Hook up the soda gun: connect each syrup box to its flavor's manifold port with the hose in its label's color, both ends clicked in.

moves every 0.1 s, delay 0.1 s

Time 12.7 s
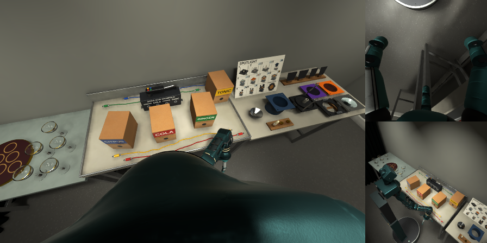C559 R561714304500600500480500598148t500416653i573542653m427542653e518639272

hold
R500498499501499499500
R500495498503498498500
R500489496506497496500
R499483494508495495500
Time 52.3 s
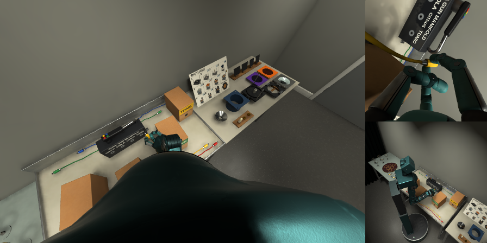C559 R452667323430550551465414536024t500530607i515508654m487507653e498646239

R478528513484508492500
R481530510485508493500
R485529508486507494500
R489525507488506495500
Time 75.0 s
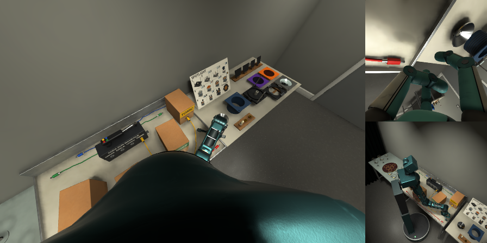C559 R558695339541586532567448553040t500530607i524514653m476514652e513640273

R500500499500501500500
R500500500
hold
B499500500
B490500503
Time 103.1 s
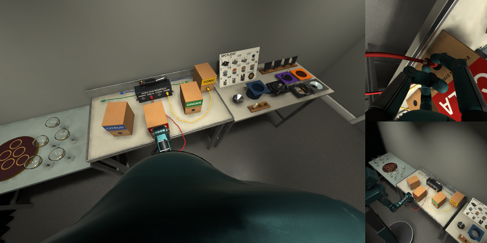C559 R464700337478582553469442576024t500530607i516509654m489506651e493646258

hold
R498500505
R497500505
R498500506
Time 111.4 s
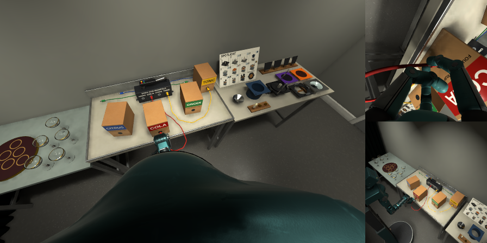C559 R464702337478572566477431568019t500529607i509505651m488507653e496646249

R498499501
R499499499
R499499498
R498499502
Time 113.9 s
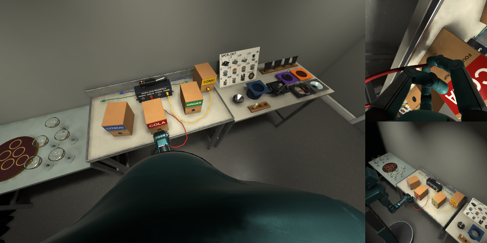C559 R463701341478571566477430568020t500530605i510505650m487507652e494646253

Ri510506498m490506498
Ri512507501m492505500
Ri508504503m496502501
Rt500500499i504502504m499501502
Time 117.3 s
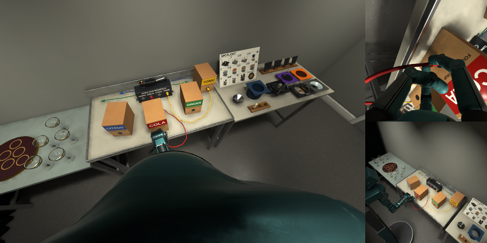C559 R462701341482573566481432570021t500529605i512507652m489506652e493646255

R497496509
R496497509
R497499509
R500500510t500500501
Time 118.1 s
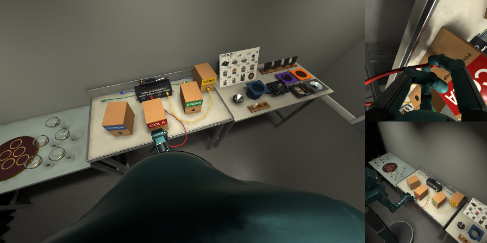C559 R462701343482574565480433571020t500529606i511506652m489506652e493646257

R495496510
R495499510
R496500511
R498501510
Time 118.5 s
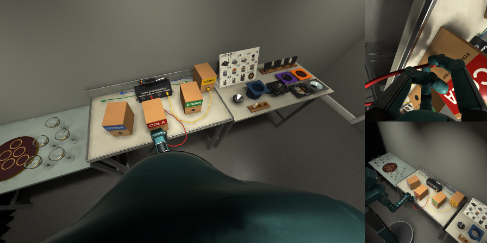C559 R461701343482574565480432571020t500530605i511506652m489506652e492646257

R499500507
R500498504
hold
hold
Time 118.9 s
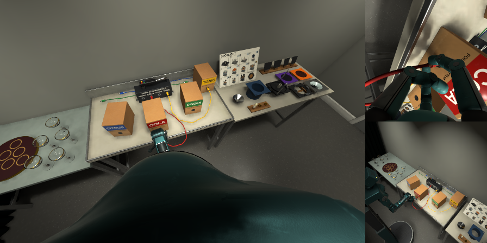C559 R462701343482573566481432571020t500530605i511506652m489506652e493646256

hold
R499500502
R499500501
R501500498
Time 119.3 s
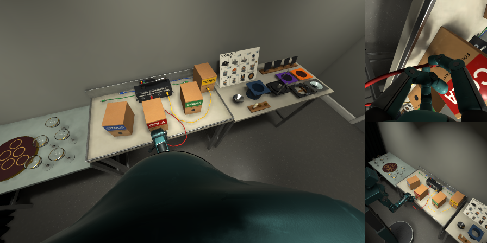C559 R462701343482573566481432570020t500529605i511506652m489506652e493646256

R502500495
R502500495
Rt500500501
hold
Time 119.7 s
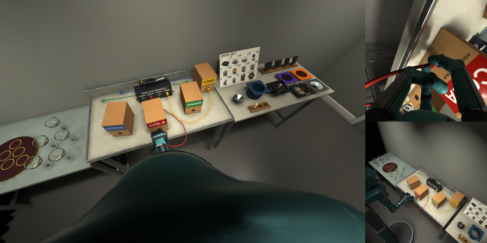C559 R462701341482573566481431570019t500530605i511506652m490506652e494646254

hold
Ri510506499m490506499
hold
Rt500500499i510506498
Ri512507500m488507500
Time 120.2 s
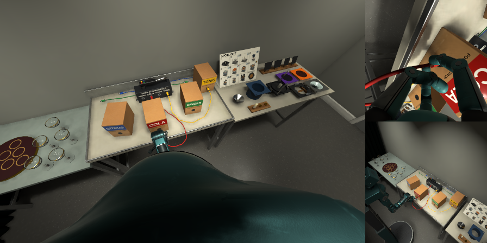C559 R462701341482573566481431570026t500529606i515509650m485509651e494646254

Ri506504501m493504501
Ri503502502m496502501
Rm500500501
Rt500500501i499499501
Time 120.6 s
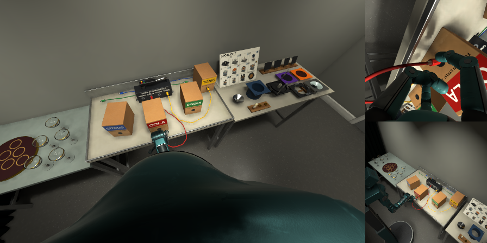C559 R462701341482573566481431570042t500530605i525515651m475514652e494646254

hold
Rt500500501
hold
hold
R500501501501499500500
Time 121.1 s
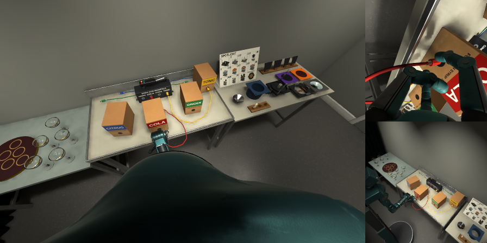C559 R462701341482573566481431570040t500530606i524514652m476514652e494646254

R501502502503497501500
R502503502504496501500
R502503501503496501500
R501502501
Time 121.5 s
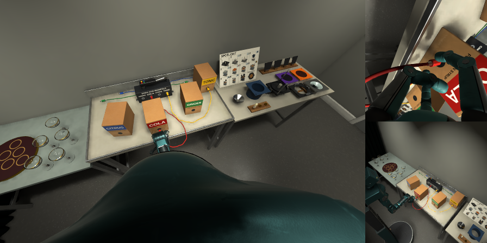C559 R462702342478570568479428566040t500530606i524514652m476514652e494646253

R500500501501499500500
hold
R499500500
Ri491495500m508495500
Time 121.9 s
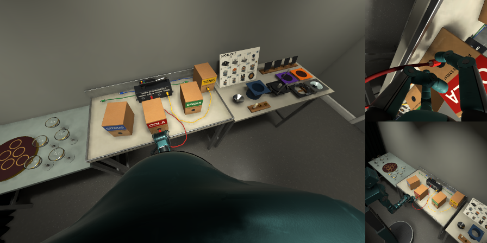C559 R462702342477569569478427565040t500530606i524514652m476514652e495646252

Ri487492498m513492498
Ri486492497m514492497
Ri485491495m515491495
Ri486492495m514492495
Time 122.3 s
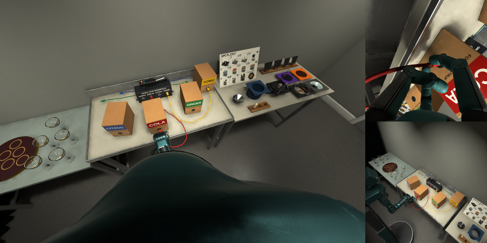C559 R462702342477569569478427565022t500530606i512507651m488507651e495646252

Ri485491493m515491493
Ri484491492m516491492
hold
R500500501
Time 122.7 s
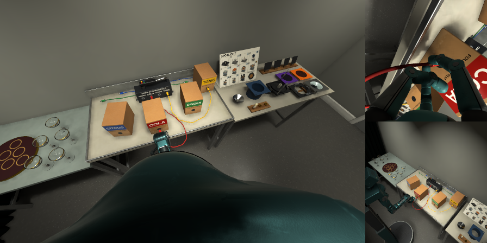C559 R462702342477569569478427565021t500530606i511507653m489507653e495646252

Rt500500499
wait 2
R497498504495504499500
R495495506491507497500
R495495506494505498500
hold
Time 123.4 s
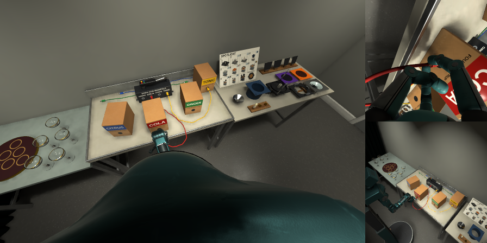C559 R462701342482574565480433571020t500530605i511506652m489506652e493646257

R499499504500500500500
hold
R499499504
hold
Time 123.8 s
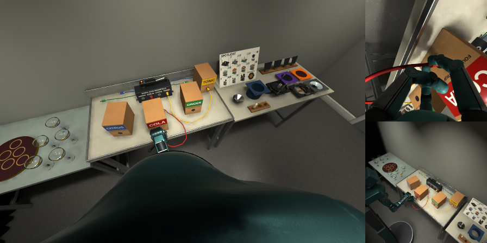C559 R461701342483576563480435573020t500529606i511506652m489506652e492645258

R500499501
R500499499
R501499498
R500499502
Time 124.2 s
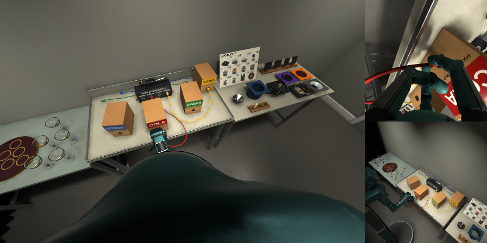C559 R462701342483575564480434573020t500530605i511506652m489506652e493646257

R494499520
R489497536
R490495531t500500501
R494497518
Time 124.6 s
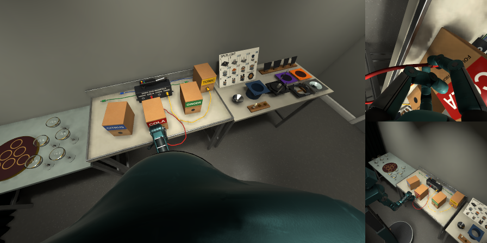C559 R460701349484577562479436574019t500529606i510506652m489506652e490645265

R496498510t500500499
hold
hold
hold
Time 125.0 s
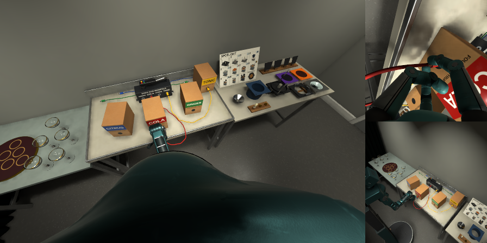C559 R460701348483576563480435573019t500530605i510506652m489506652e490644263

R499499503
R500499501
R501499498
R501499495
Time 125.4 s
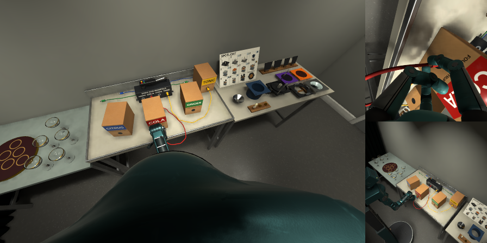C559 R460701348483576563480435573019t500530605i510506652m489506652e490644263

R501499495
Rt500500502
Rt500500501
Rt500500499
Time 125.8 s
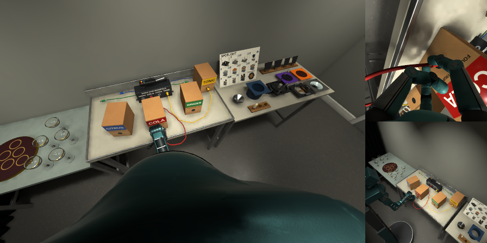C559 R460701347483575564480434573019t500529606i510506652m489506652e491645262

Rt500500499
hold
Rt500500501i506504500m494503500
Ri510506499m490506499
Rt500500502
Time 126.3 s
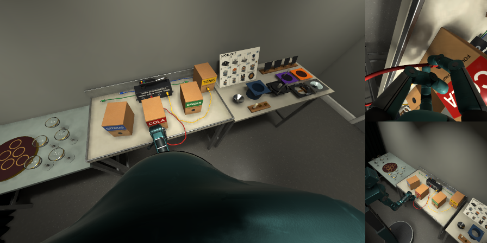C559 R460701347483575564480434573022t500530605i512507652m488507652e491645262

Rt500500501i510506499m489506499
Ri508505501m493504501
Ri505503501m496502501
Ri502501501
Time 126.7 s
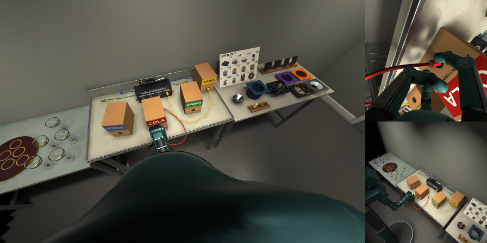C559 R460701347483575564480434573039t500530606i523513652m476514652e491645262

hold
hold
hold
R501501500502499501500
R501501501503498502500
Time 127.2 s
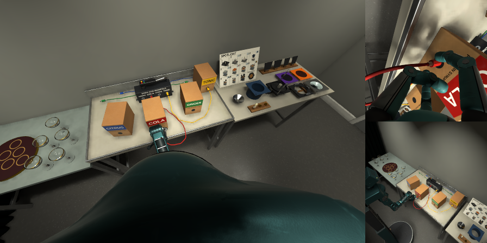C559 R460701347483575564480434572041t500530607i524514652m476514652e491645262

R501501500504497502500
R501501500504497501500
hold
R501500501501499500500
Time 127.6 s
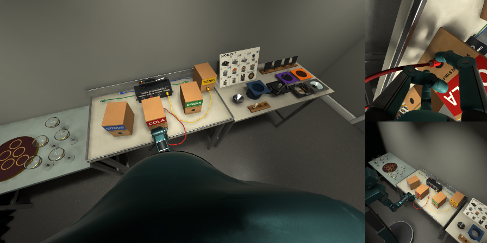C559 R460701347479571567479430568041t500530606i524514652m476514652e492645259

hold
R500500500
Ri491495500m509495500
Ri486492498m514492498
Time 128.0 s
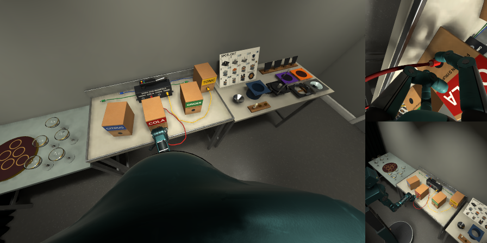C559 R460701347478571567478429567040t500530607i524514652m476514652e492645258

Ri486492497m514492497
Ri485491495m515491495
Ri485491494m514492494
Ri485491493m515491493
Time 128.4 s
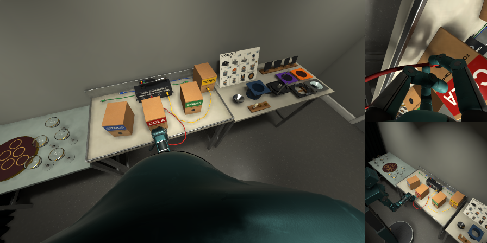C559 R460701347478571567478429567021t500530606i512507651m490506650e492645258

Rm515491492
hold
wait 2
R500500501500499500500
R501500502499498500500
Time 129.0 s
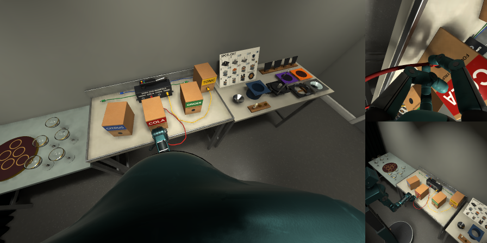C559 R460701347478571567478429567020t500530606i512507653m491505651e492645258

hold
hold
R498500507
R497500512
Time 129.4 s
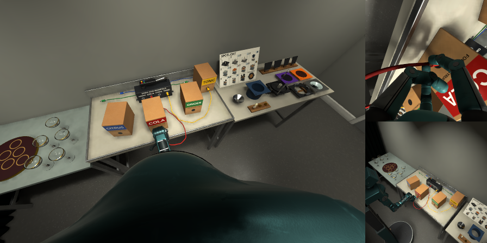C559 R460701347477571566477430568019t500529607i512507653m491505651e492645259

R495500517t500500498
R493500523t500500499
R491499528
R490499532
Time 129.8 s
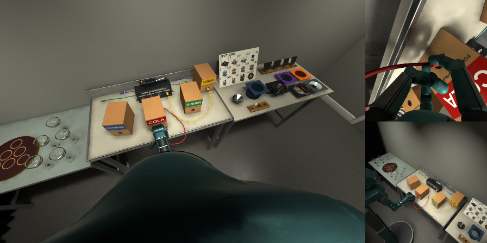C559 R459702351477573565476431569018t500530605i512507652m492504649e490645265

R488499535t500500501
R488498536
R489498535
R490498535
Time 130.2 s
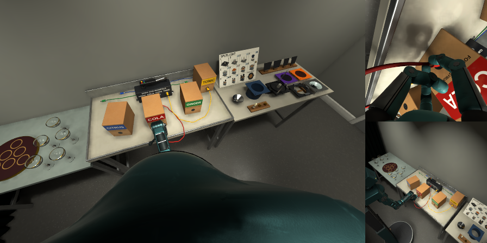C559 R457702357477573564476432569018t500530606i512507652m493504649e488643271

R490498534
R490498535
R489498536
R489497537
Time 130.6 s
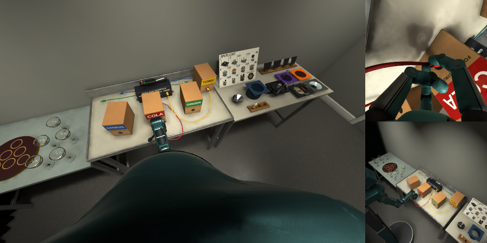C559 R455702364477573564476432569018t500530606i512507652m493504649e486641278

R489497537
R489497539
R488497541
R488497542
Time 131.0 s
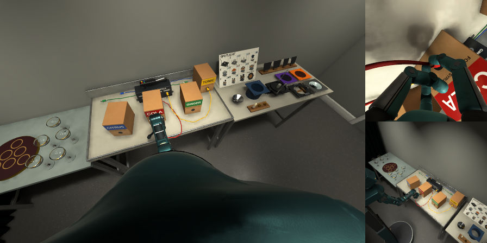C559 R453702369477573564476432569018t500530606i513507651m494504648e484638285

R489497541
R489497541
R498506507499500500500
Rt500500499
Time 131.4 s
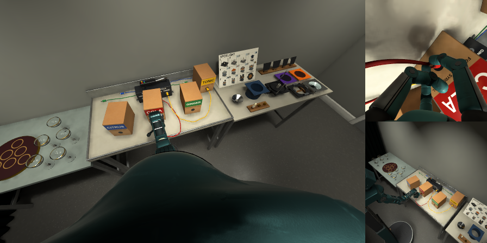C559 R452702373477574563475432569018t500530606i513508651m494503648e481635291

hold
hold
hold
R500495502
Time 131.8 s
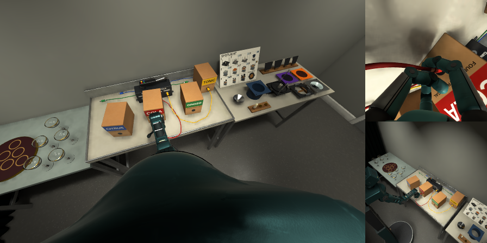C559 R453704368477575562475434571008t500530605i505503648m499501647e484636284

R500497503t500500501m507496495
hold
hold
Ri512507504m488507505
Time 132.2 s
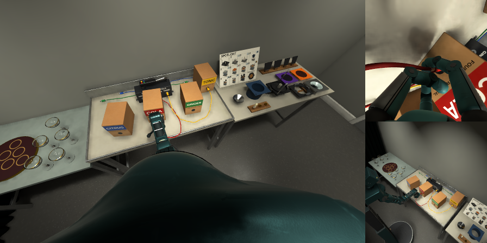C559 R453704369477575562475434571008t500530606i505503649m499501647e483635285

Ri513508503m487507503
Rt500500499
Ri513507502m488507502
Ri513508501m486508502
